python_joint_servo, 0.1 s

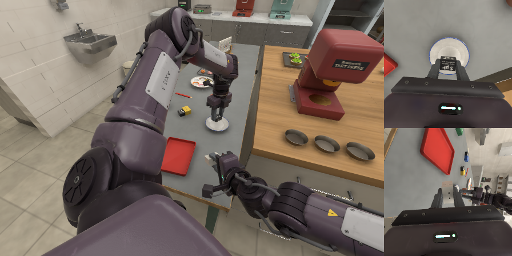R joints 102 -7 -118 104 -3 -24 -160, 342 309 103, 18 86 -48, 10 47 88, 24. L joints -54 141 5 67 -39 46 32, 542 525 56, -1 -1 -100, 100 5 -1, 37. Torso joints 691. Camera 102 73 557, 40 61 -68, 84 -55 0
right.servo_j([1.784, -0.114, -2.066, 1.808, -0.048, -0.412, -2.788])
right.gripper.move(0.024)
left.servo_j([-0.948, 2.457, 0.093, 1.175, -0.686, 0.803, 0.555])
left.gripper.move(0.037)
torso.move(0.691)

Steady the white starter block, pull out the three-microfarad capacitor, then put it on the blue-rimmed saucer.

right.servo_j([1.785, -0.114, -2.066, 1.810, -0.047, -0.413, -2.789])
right.gripper.move(0.000)
left.servo_j([-0.957, 2.452, 0.098, 1.174, -0.677, 0.788, 0.561])
left.gripper.move(0.021)
